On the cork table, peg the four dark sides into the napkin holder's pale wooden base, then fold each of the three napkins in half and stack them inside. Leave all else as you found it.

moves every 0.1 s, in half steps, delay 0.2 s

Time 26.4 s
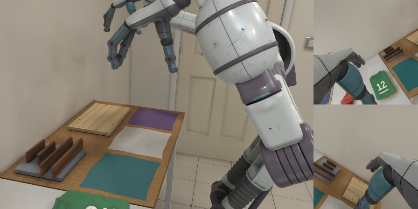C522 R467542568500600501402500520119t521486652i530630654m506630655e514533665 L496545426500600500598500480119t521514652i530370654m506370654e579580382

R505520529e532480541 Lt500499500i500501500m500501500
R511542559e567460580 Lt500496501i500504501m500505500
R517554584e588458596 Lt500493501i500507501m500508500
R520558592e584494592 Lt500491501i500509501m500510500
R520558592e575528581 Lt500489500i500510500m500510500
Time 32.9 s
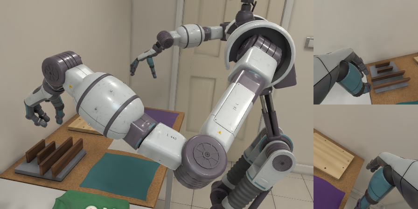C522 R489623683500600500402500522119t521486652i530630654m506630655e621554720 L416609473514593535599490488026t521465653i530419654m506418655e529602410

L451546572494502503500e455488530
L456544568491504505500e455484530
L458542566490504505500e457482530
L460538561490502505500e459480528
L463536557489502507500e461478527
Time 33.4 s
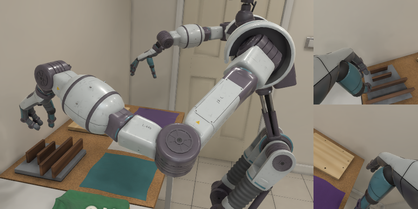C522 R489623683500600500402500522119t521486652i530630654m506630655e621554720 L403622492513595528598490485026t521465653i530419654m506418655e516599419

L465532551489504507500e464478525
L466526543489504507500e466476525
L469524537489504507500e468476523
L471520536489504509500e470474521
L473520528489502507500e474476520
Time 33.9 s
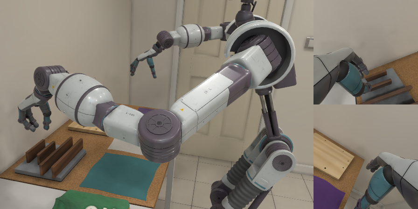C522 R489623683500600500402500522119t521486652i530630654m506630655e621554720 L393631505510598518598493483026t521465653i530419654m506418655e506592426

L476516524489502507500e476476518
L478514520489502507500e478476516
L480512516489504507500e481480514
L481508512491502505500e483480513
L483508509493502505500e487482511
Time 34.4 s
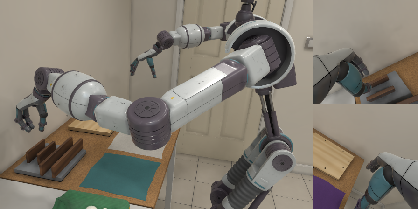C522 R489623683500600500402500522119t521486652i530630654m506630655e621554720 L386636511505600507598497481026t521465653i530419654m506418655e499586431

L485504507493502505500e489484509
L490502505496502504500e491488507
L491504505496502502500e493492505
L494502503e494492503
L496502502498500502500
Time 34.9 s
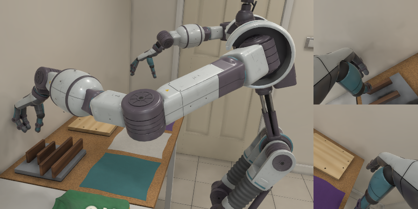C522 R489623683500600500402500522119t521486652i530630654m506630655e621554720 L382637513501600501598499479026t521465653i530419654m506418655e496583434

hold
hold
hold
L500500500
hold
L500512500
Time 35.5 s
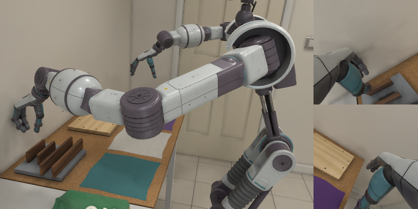C522 R489623683500600500402500522119t521486652i530630654m506630655e621554720 L381637513500600500598500479026t521465653i530419654m506418655e496582434

L500528500
L500546500
L498556500
L500556500
L500544500
L500524500
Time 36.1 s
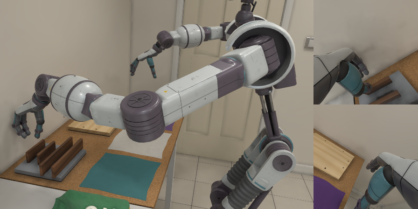C522 R489623683500600500402500522119t521486652i530630654m506630655e621554720 L381647513501600500598499479026t521465653i530419654m506418655e497587435

hold
hold
hold
hold
L500500500500512500500
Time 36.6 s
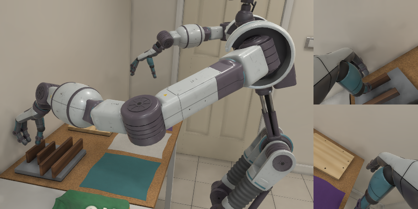C522 R489623683500600500402500522119t521486652i530630654m506630655e621554720 L381652513500600500598500479026t521465653i530419654m506418655e497588436

L500500500500524500500e501490494
L500500498500532500500
L500500498500534500500
L502502500502536500500
L500500500502538500500
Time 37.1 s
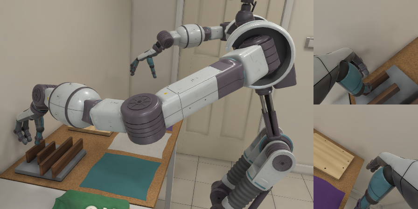C522 R489623683500600500402500522119t521486652i530630654m506630655e621554720 L381652513500600499591500459026t521465653i530419654m506418655e497587435

L500500500502538500500
L500502498500536500500
L500502500500536500500
L500502500500538500500e488500519
L500502500500538498500
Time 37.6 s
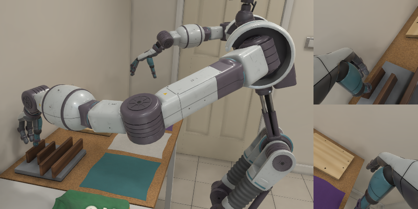C522 R489623683500600500402500522119t521486652i530630654m506630655e621554720 L381652513499600500572500431026t521465653i530419654m506418655e496588437

L500500498500538498500
L502502500500538498500
L500502500500536500500
L500500500500536500500
L500500500500536500500
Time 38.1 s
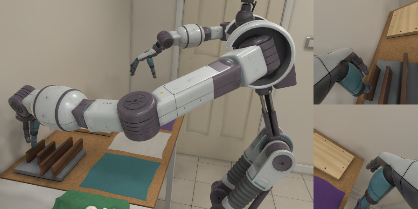C522 R489623683500600500402500522119t521486652i530630654m506630655e621554720 L381652513500600500544500410026t521465653i530419654m506418655e493588444

L500502500498538498500
L498502500498538498500
L498500502498538500500
L500502500498536500500
L500502500498536500500
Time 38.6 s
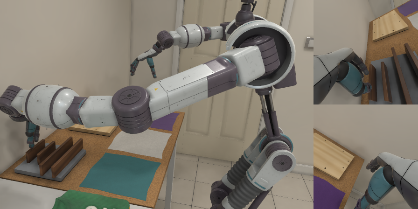C522 R488623683500600500402500522119t521486652i530630654m506630655e621554720 L381653513499600500511500401026t521465653i530419654m506418655e487588456

L500500500498536498500
L500500500498538498500
L498500502498536500500
L498502502498530500500
L502500500496522500500e473448620
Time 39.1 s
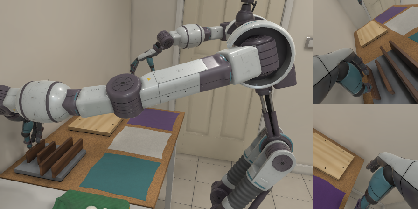C522 R489623683500600500402500522119t521486652i530630654m506630655e621554720 L381653513499600501478501403026t521465653i530419654m506418655e479582476

L504496500496512500500
L502494498496504500500
hold
hold
hold
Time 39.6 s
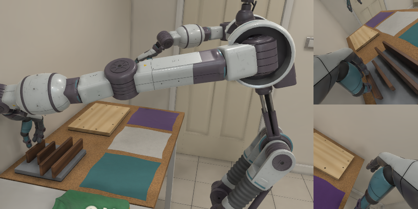C522 R489623683500600500402500522119t521486652i530630654m506630655e621554720 L382653513500600500467500405026t521465653i530419654m506418655e476575491

hold
hold
hold
L500500500
hold
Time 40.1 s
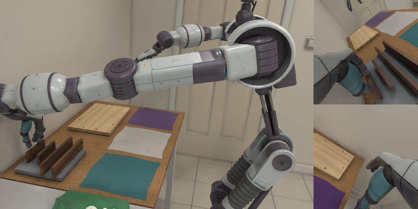C522 R489623683500600500402500522119t521486652i530630654m506630655e621554720 L382653513500600500468500405026t521465653i530419654m506418655e476575491

hold
hold
L502498502500502500500
hold
hold
L500502498
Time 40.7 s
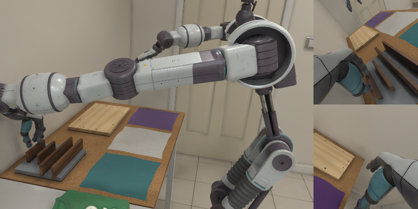C522 R489623683500600500402500522119t521486652i530630654m506630655e621554720 L382653514500600500467500406026t521465653i530419654m506418655e476575491

hold
hold
L498500500500492500500e509522445
L500500500500484500500e517538403
L502502496500480500500
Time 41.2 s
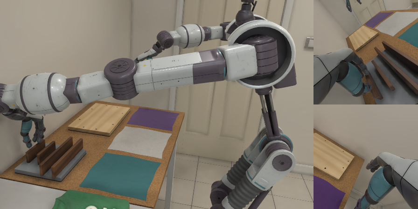C522 R489623683500600500402500522119t521486652i530630654m506630655e621554720 L382653514500600500469500405026t521465653i530419654m506418655e477577487

L502498500502474500500
L502498502502466500500
L502498502502462500500
L500498500502462500500
L500500500502464500500e528516434
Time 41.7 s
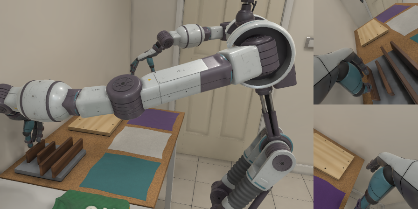C522 R489623683500600500402500522119t521486652i530630654m506630655e621554720 L382652514500600499494499400026t521465653i530419654m506418655e483585464

L500500500502464502500
L504500502502464502500
L502498502504464502500
L502498502504464500500
L502500500502462500500e522500456
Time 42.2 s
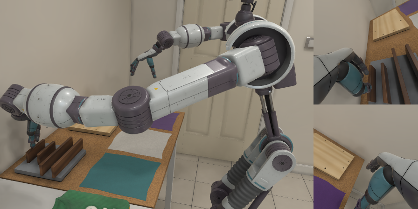C522 R488623683500600500402500522119t521486652i530630654m506630655e621554720 L382652514500600499526499404026t521465653i530419654m506418655e489588450

L500500502502462500500
L500500500502464502500
L502502500500464502500
L502500502500464500500
L500498502500464500500
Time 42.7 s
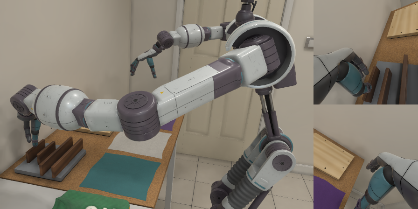C522 R489623683500600500402500522119t521486652i530630654m506630655e621554720 L382652514500600500557500418026t521465653i530419654m506418655e494588440

L500500502500464500500e508488479
R500500500 L502500502500464502500
L502498502500464502500
L500498502500466500500
L500498500500464500500
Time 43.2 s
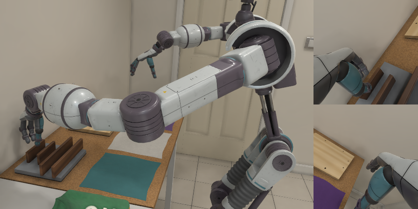C522 R489623683500600500402500522119t521486652i530630654m506630655e621554720 L382652515500600500581500441026t521465653i530419654m506418655e496586435

L500500500500464500500
L502500502500464500500
L500498502500466502500
L500498502500472502500e498498504
L500500502498482500500
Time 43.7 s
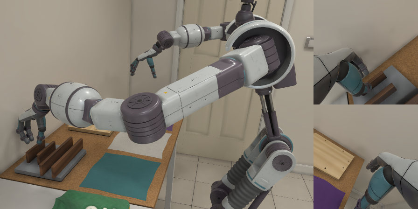C522 R489623683500600500402500522119t521486652i530630654m506630655e621554720 L382651515500600501595500470026t521465653i530419654m506418655e497586435

hold
hold
hold
L496512496
L495528493
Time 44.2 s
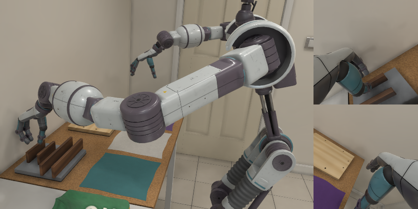C522 R489623683500600500402500522119t521486652i530630654m506630655e621554720 L382651515500600500598500478026t521465653i530419654m506418655e496586436

L496540496
L498540500
L500540500
L500534500
L500522498
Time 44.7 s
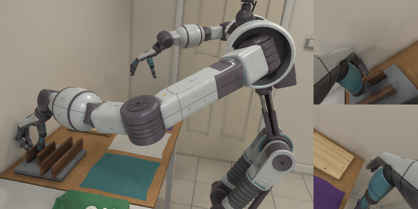C522 R488623683500600500402500522119t521486652i530630654m506630655e621554720 L381660515500600500598499478026t521465653i530419654m506418655e497590438

hold
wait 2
Lt501497500i500501500m500502500
Lt501494500i500504500m500505500
Lm500505500
Lt500495500i500505500m500505500
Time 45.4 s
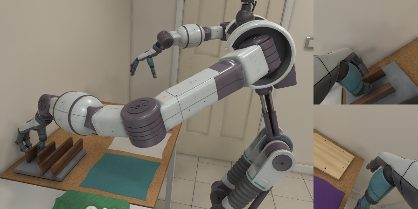C522 R489623683500600500402500522119t521486652i530630654m506630655e621554720 L381663514500600500598500478024t521464653i530419654m506419655e497591438

Lt500495500i500505500m500505500
Lt500495500i500505500m500505500
Lt500495500i500505500m500505500
Lt500500499i500505500m500501500
Lt500495498i500502499m500501499
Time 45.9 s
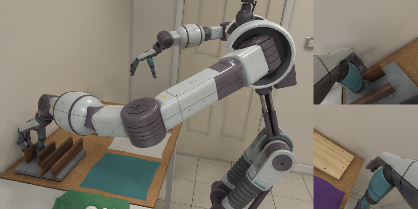C522 R489623683500600500402500522119t521486652i530630654m506630655e621554720 L381663514500600500598500478010t522457654i530426655m506427655e497591438

Lt501488496i500505498m500503498
Lt501482495i500508497m500505498
Lt501483495i500509497
Lm500506498
Li499510496
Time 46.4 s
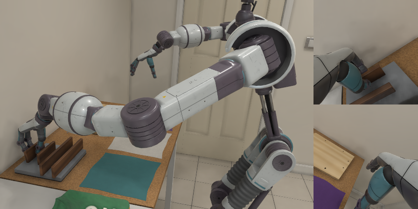C522 R489623683500600500402500522119t521486652i530630654m506630655e621554720 L381663514500600500598500478007t522455653i530428655m506427655e497591438

hold
hold
hold
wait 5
L500496500
L500484500
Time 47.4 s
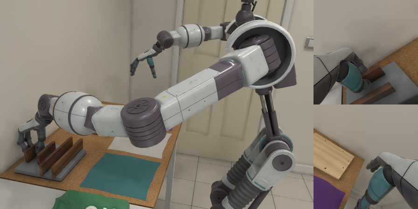C522 R489623683500600500402500522119t521486652i530630654m506630655e621554720 L381663514500600500598500478007t521455653i529428654m505428655e497591438

L500468500
L500450500e495476490
L500436502e495468488
L501414506e493464487
L505404514500502500500e493464489
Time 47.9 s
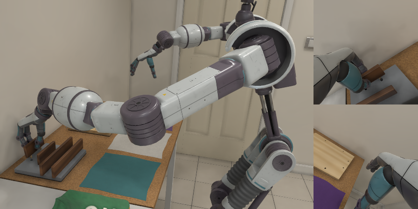C522 R489623683500600500402500522119t521486652i530630654m506630655e621554720 L381654514500600500598500478007t521455653i529428654m505428655e496587436

L517426538500510500500e492474499
L526460565502520500500e491488509
L534486587502528500500e488500521
L541498598502532498500e483506529
L543498604502532500500e483508533
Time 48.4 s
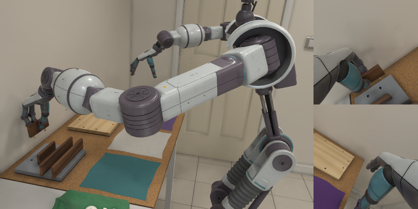C522 R489623683500600500402500522119t521486652i530630654m506630655e621554720 L386638527499600501594501466007t521455653i529428654m505428655e494582437

L545500606502532500500e483510537
L543500604502532500500e480508540
L541500598502530500500e482506541
L526500563502518500500
hold
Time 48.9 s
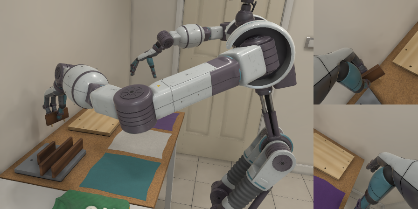C522 R489623683500600500402500522119t521486652i530630654m506630655e621554720 L398638554499600501580502440007t521455653i529428654m505428655e490584446

hold
hold
hold
hold
L518500544500514500500
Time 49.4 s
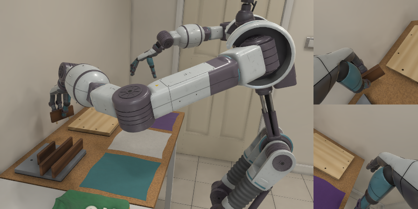C522 R489623683500600500402500522119t521486652i530630654m506630655e621554720 L399638557499600502579502438007t521455653i529428654m505428655e489584447

L534500587500526500500
L544500610502532500500
L543498606502532500500e479504558
L545498604502532500500e478502560
L543498604502530500500e480504566
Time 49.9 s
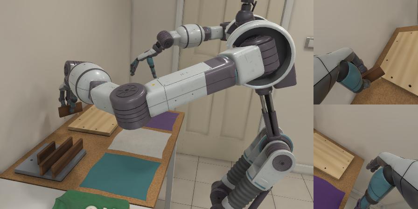C522 R489623683500600500402500522119t521486652i530630654m506630655e621554720 L407638577500600503564503423007t521455653i529428654m505428655e485586458

L545502604502530500500e484508571
L543500604502532502500e485506573
L543498604502532502500e487506577
L543500604502532500500e489506581
L543498604502532500500e492506586
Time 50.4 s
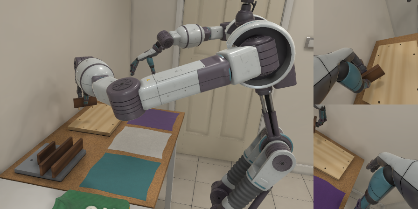C522 R489623683500600500402500522119t521486652i530630654m506630655e621554720 L418638604499600504539504408007t521455653i529428654m505428655e481587477

L543498604502530500500e494504590
L543498604504530500500e498504592
L543500604502532500500e501502597
L543500604502532502500e507500603
L543498606502530502500e510498607
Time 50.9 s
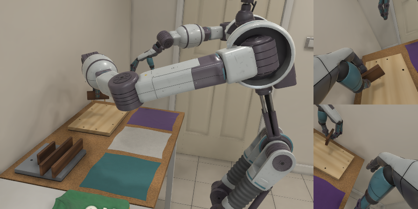C522 R489623683500600500402500522119t521486652i530630654m506630655e621554720 L429638632501600506511505401007t521455653i529428654m505428655e479588501

L543498606502530502500e516496610
L543502600502530500500m501506497e522496612
L537508584502528500500e523490598
L526520565502522502500e517478578
L516546542502512502500e511482551
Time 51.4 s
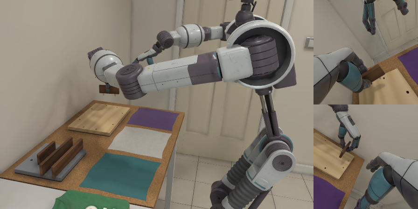C522 R489622683500600500402500522119t521486652i530630654m506630655e621554720 L440638658502600506484507402007t521455653i529428654m506428654e484586530

L508562523e507490531
L503566508500500500500e507502517
L500556500e507512511
L500532498
L500510500
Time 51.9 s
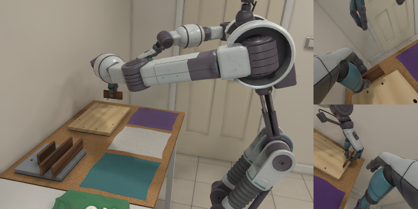C522 R489623683500600500402500522119t521486652i530630654m506630655e621554720 L443653664502600506478507403007t521455653i529428654m506428654e486585539

hold
hold
L498506500502502500500
L494516497504502500500
L492522497504502500500
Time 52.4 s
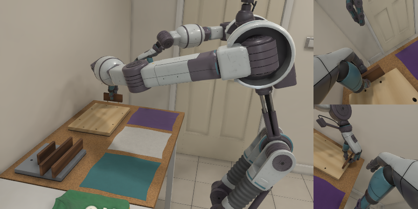C522 R489623683500600500402500522119t521486652i530630654m506630655e621554720 L443655664502600507478507403007t522455653i529428654m506428654e487586540

L492518497504502500500
L496510500
L498504500
hold
hold
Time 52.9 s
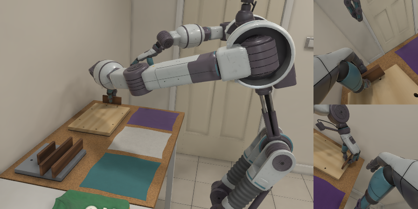C522 R489623683500600500402500522119t521486652i530630654m506630655e621554720 L441658664502599510476510403007t522455653i529428654m506428654e488589540

hold
hold
hold
L498498498
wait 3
L502508502
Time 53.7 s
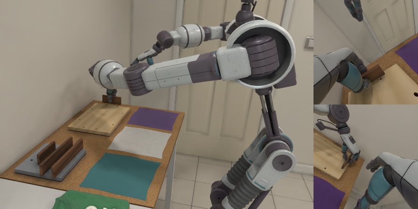C522 R489623683500600500402500522119t521486652i530630654m506630655e621554720 L441658664502600510476510403007t522455653i529428654m506428654e488589540

L502514502
L502518502
L500516500
L500520500
L500520500
hold
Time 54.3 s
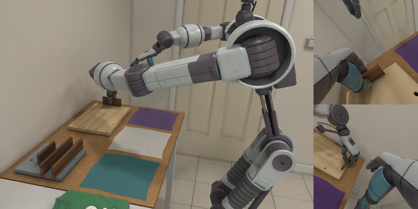C522 R489623683500600500402500522119t521486652i530630654m506630655e621554720 L441662664502600510476510403007t521455653i529428654m506428654e490591542

L502508500
hold
hold
Lt501488496i500507497m500504498
Lt500496499i500502499m500501499
L500508500t500501500i500499500m500499500
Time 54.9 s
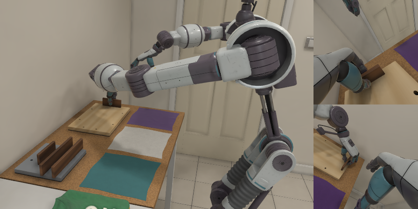C522 R489623683500600500402500522119t521486652i530630654m506630655e621554720 L441663664502599510476510403007t521455653i529428654m506428654e490591542

hold
Lt500501500m500499500
Lt500501500i500499500m500499500
Lt500503500i500497500m500497500
Lt500508500i500492500m500494500
Lt500508499i500492500m500493500
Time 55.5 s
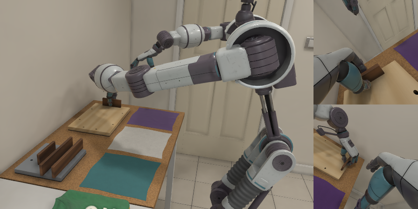C522 R489623683500600500402500522119t521486652i530630654m506630655e621554720 L441664664502600510476510403012t521458653i529425654m506425654e490592542

Lt500506500i501495501
hold
hold
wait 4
L500496500
L500476500
